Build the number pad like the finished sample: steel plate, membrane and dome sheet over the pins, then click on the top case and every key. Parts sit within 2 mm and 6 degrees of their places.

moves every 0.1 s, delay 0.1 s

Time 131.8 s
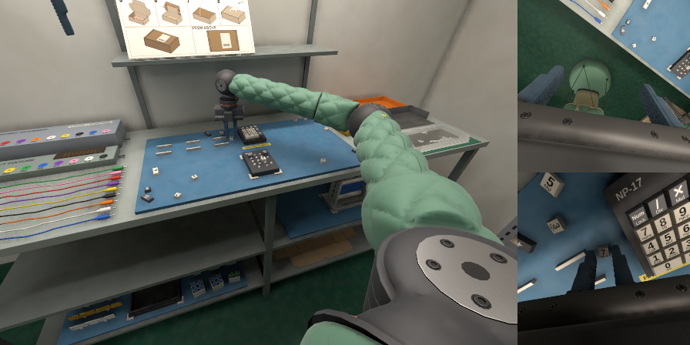C537 R471613453500600500600500500023e582569393 L412512340500600500577500563110e346487235

R500502499
hold
R500498499500500500489
hold
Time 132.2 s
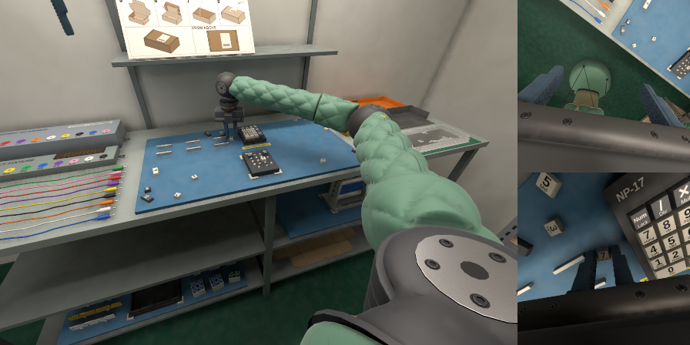C537 R471614453500600500600500500023e582570393 L412512340500600500577500563110e346487235

hold
hold
R500497498
R500489498501500500495
R500482496
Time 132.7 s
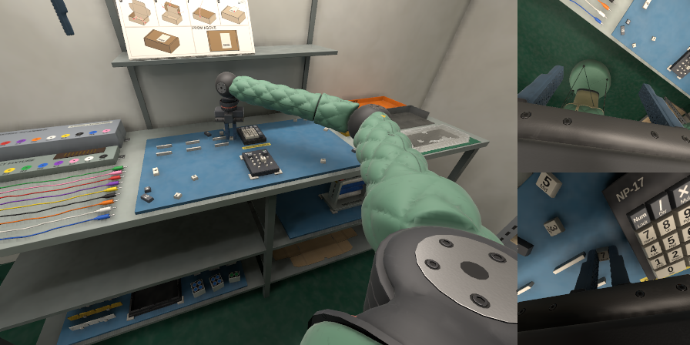C537 R471614453500600500600500500017e582570393 L412512340500600500577500563110e346487235

R502482486500497500500
R505488473500495500500
R510490460500493500500e519497494
R515487452500492500500e524496492
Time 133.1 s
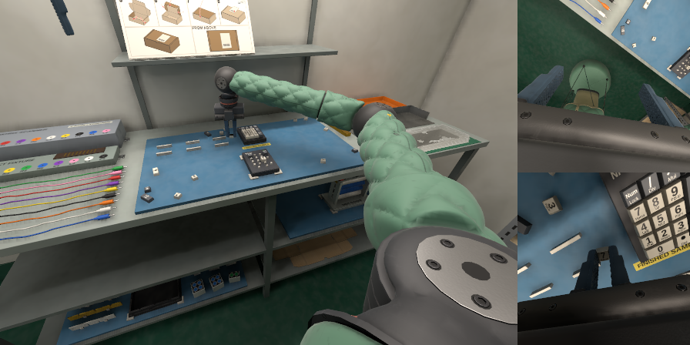C537 R472608446500600501600500504017e585569392 L412512339500600500577500563110e346487235

R518483449499491500500e525496491
R520484449499490500500e526496490
R524489450499490500500
R526496452499491500500
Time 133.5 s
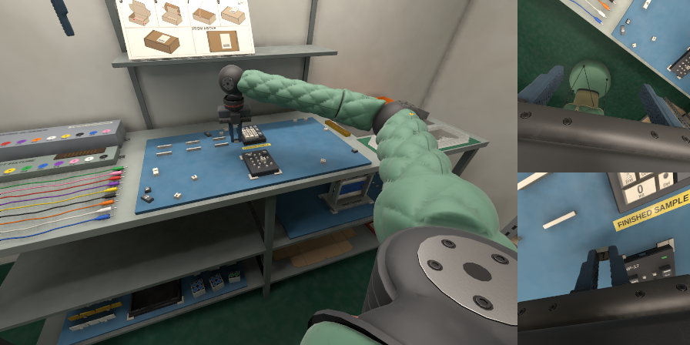C537 R480603426500600501598500517017e597566388 L412512340500600500577500563110e346487235

R528500456499492500500
R526502462499492500500
R521502471499494500500
R515502480500496499500
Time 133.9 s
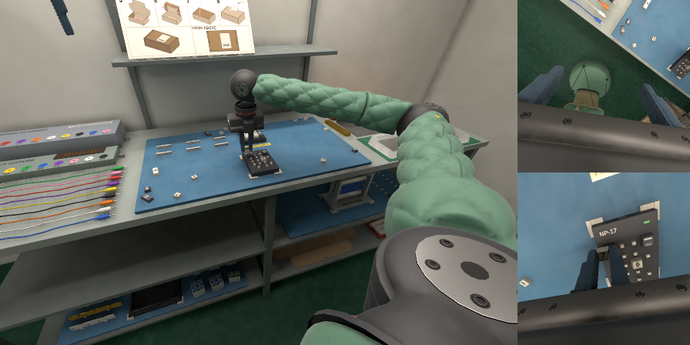C537 R490603410499600500596500529017e611565381 L411512340500600500577500563110e346487235

R507501490500498499500
hold
hold
R500498499
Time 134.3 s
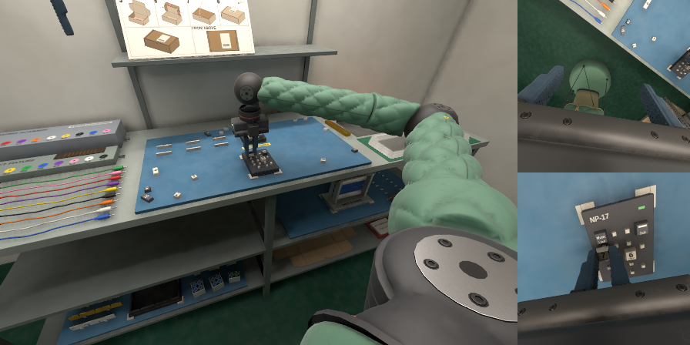C537 R493604406500600500595500531017e615565379 L411512340500600500577500563110e346487235

hold
R501501498
R501504498
R501507499
R500506499
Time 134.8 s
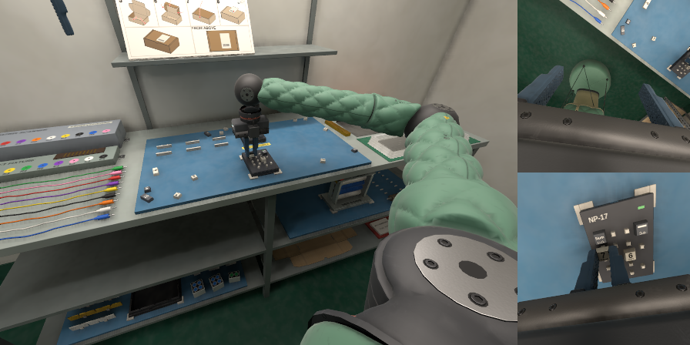C537 R493605406500600500595500531017e615565379 L411512340500600500577500563110e346487235

R500504499
R500500498500500500510
R500498498500500500504
hold
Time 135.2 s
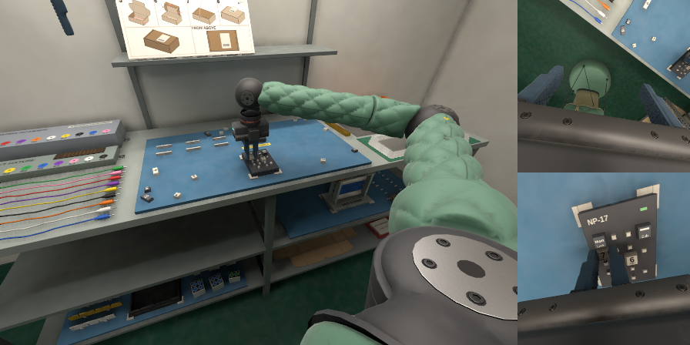C537 R493608406500600500595500531017e615565378 L411512340500600500577500563110e346487235

hold
hold
R500493499
R500488499500500500479
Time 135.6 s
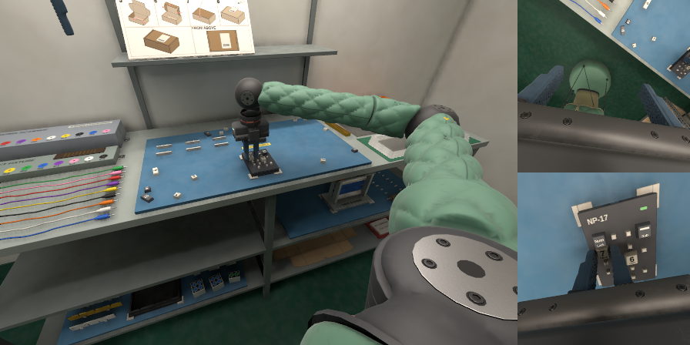C537 R493608406500600500595500531021e615565378 L411512340500600500577500563110e346487235

R499489499
hold
R500498499
R501499499
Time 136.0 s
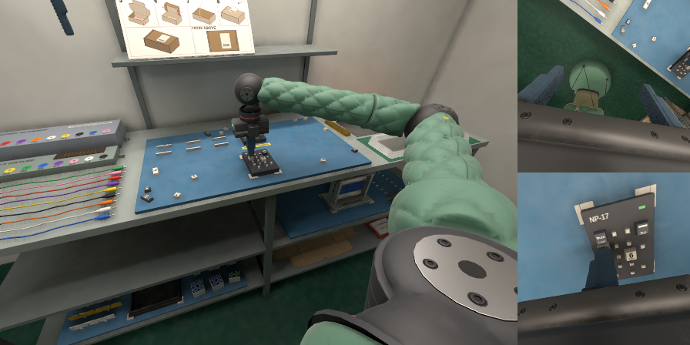C537 R493605406500600500595500531000e615565379 L411512340500600500577500563110e346487235

R500504499
R500510499
R499513499e499502501
R500514498
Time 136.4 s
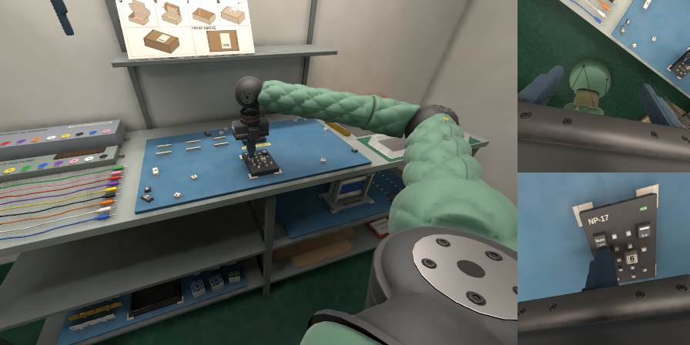C537 R493607406500600500595500531000e615565378 L411512340500600500577500563110e346487235

R500515499
hold
hold
hold
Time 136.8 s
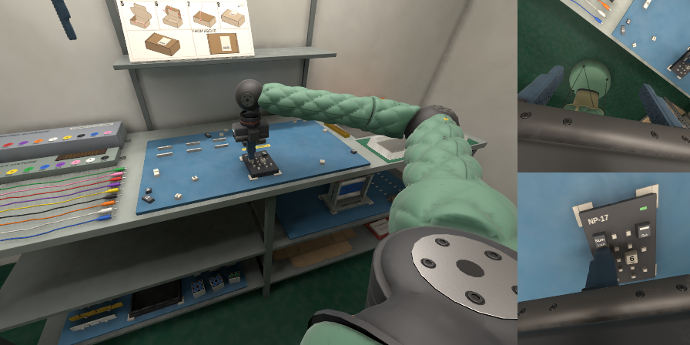C537 R493608407500600501595500531000e615566380 L411513341500600501577500563110e346488237

R500500499
R501487500500499500534
R509484507500498500500
R521485514501496500500
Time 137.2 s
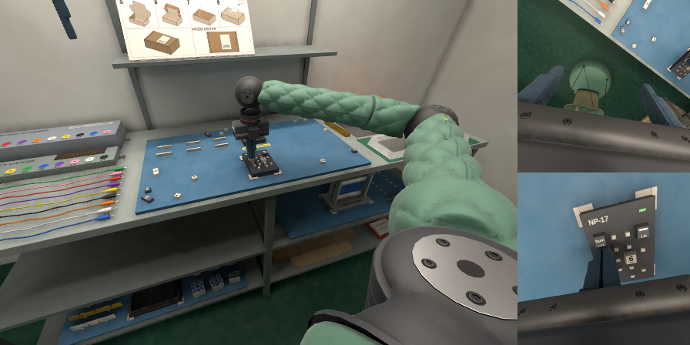C537 R493606407500600500595500532013e615565378 L411513341500600500577500563110e346487236

R532490522501494500500
R539492529500492500500
R541495533500492500500
R541497534500492500500
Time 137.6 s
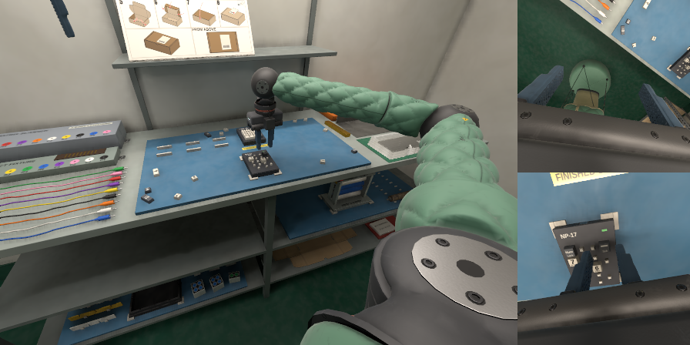C537 R507603417500600500592500540034e622564374 L411513340500600500577500563110e346487235

R542497534500491500500
R542497534501491500500
R543498534501492500500
R542499534501492500500
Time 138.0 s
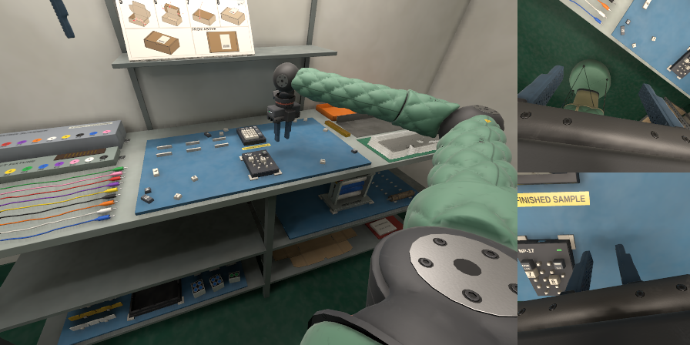C537 R524602432500600500586500551034e631562367 L411513340500600500577500563110e345487235

R541501533500492500500
R542502533500491499500
R542503533501491499500
R542504534501492500500
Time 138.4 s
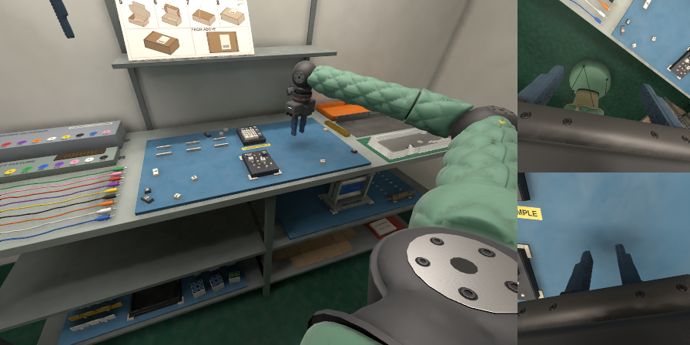C537 R541604446500600499579500561034e635561363 L411513340500600500577500563110e345487235

R542506534501492500500
R541508533501492500500
R541509532501491500500
R541509532500492499500
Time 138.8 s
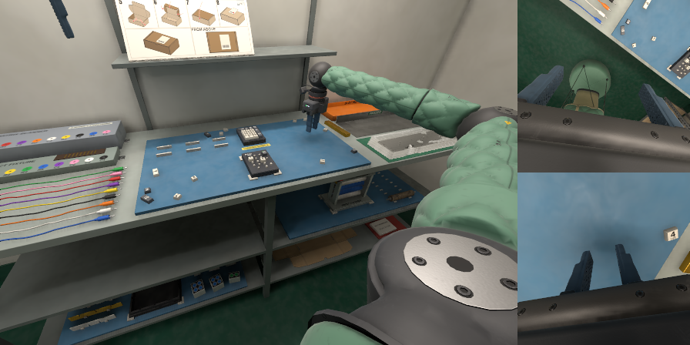C537 R558607460499600500571501570034e637561361 L411513340500600500577500563110e345487235

R538506530500493499500
R534504528501493500500
R526502521501494500500
R518502514
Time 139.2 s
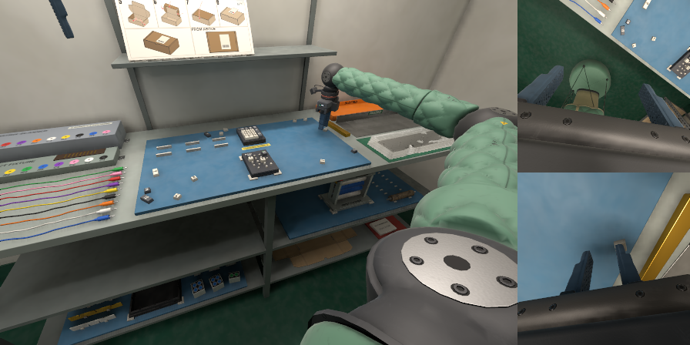C537 R573610472499600500563501577034e636561362 L411513340500600500577500563110e345487235

R508500506501498499500
R503499501
hold
hold
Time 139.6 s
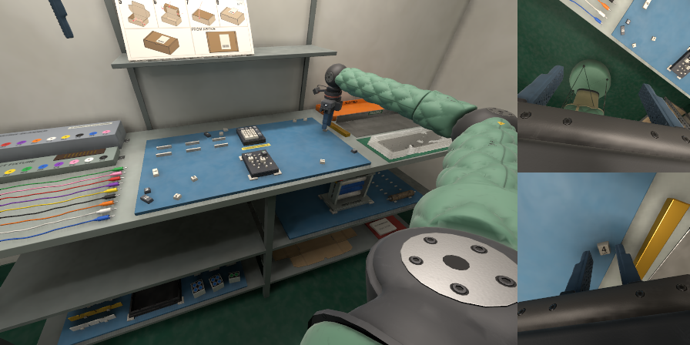C537 R576611475500600500561500579034e635562362 L411513340500600500577500563110e345487235

R500504499500499500500
R500510500500497500500
R500509499
R500503499
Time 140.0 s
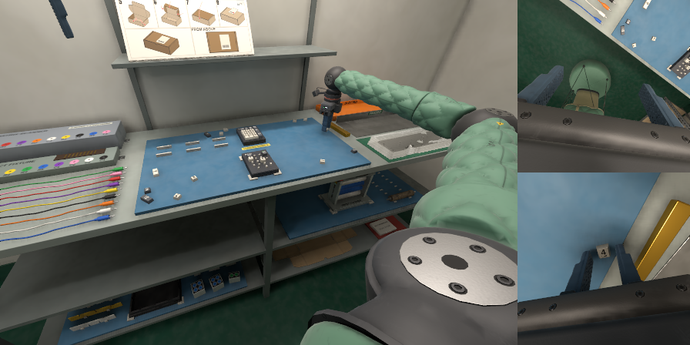C537 R577614475500600500559500581034e635562363 L411513340500600500577500563110e345487235

R500499499
hold
R500498498500500500478
hold
R500498499
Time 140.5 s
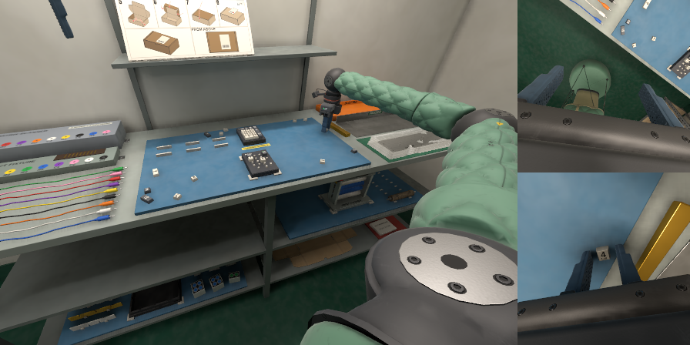C537 R577615475500600500559500581034e635562362 L411513340500600500577500563110e345487235

hold
hold
hold
R500495499500500500495
R500489498
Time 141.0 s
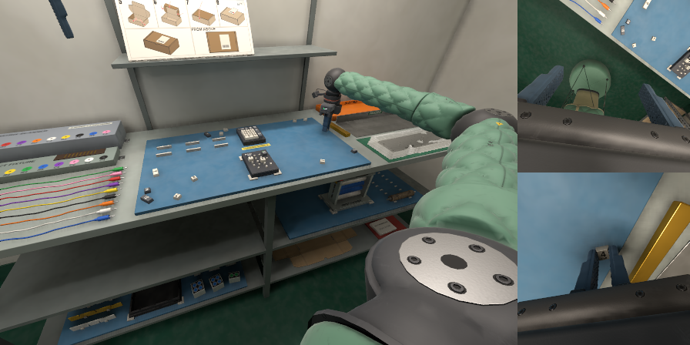C537 R577615475500600500559500581017e635562363 L411513340500600500577500563110e345487235

R494485494500501500500
R485486485501503500500
R474488476500505500500
R466488468500507500500
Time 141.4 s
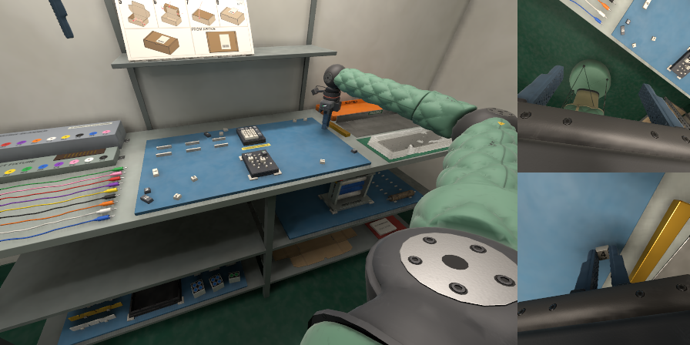C537 R574611473500600500561500580017e636562362 L411513340500600500577500563110e345487235

R459489463500509500500
R458489461500509501500
R458489461499509501500
R458489461499509501500
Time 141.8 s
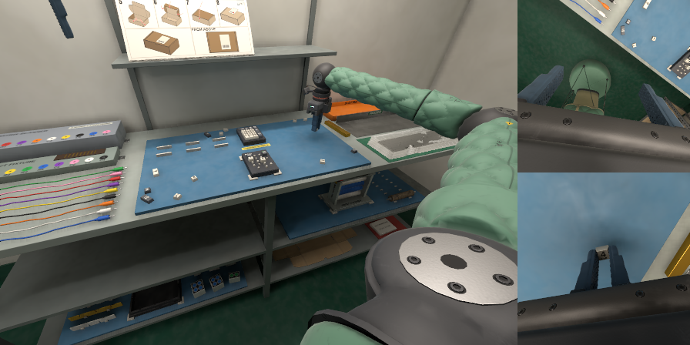C537 R559607460501600501569499572017e638561360 L411513340500600500577500563110e345487235

R458491461499509500500
R459493462500509500500
R458494461500509500500
R458494461500509501500
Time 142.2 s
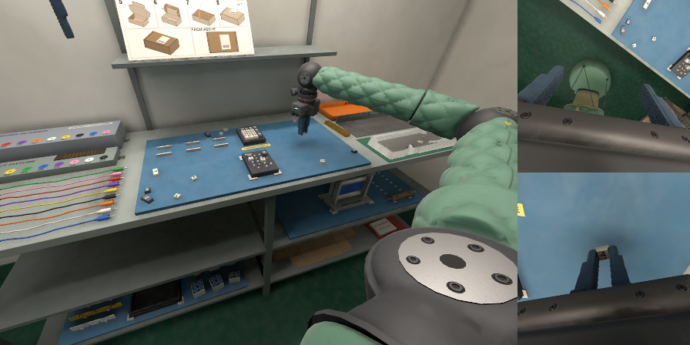C537 R542604445500600500578499563017e637561361 L411513340500600500577500563110e345487235

R458495461499509501500
R460497462499509500500e484505515
R459498462499509500500e482504516
R457499461500509500500
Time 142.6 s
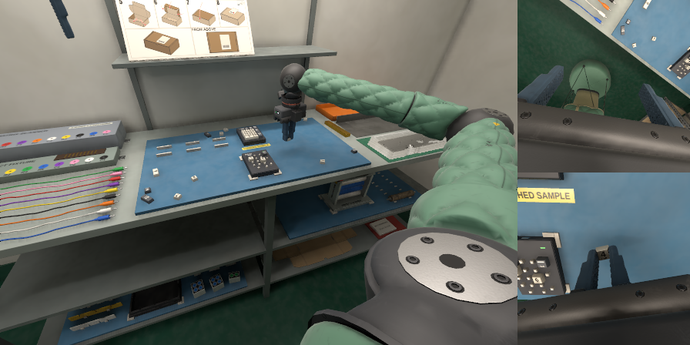C537 R525603429500600500585500552017e633563365 L411513340500600500577500563110e345487235

R458500461500509500500
R459501463500508500500
R461501464500508501500
R463501466500508501500
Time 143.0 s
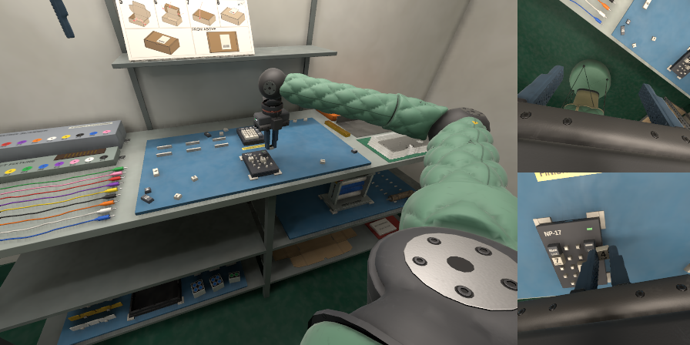C537 R508603414501600500591499541017e626565371 L411513340500600500577500563110e346487235

R471501472500507500500
R478501479499505500500
R487500487
R494499493
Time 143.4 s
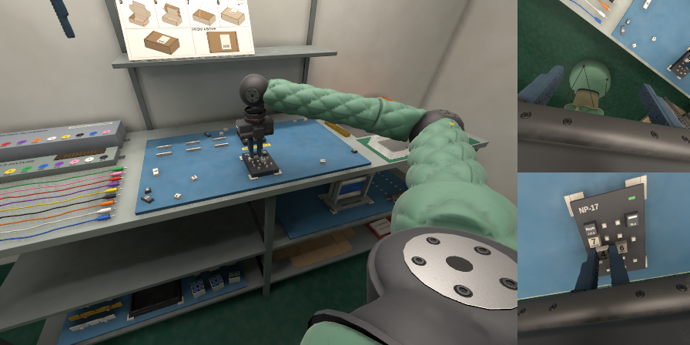C537 R496605403500600500595500532017e618568377 L411513340500600500577500563110e346487235

hold
hold
hold
R500502499
R500505499
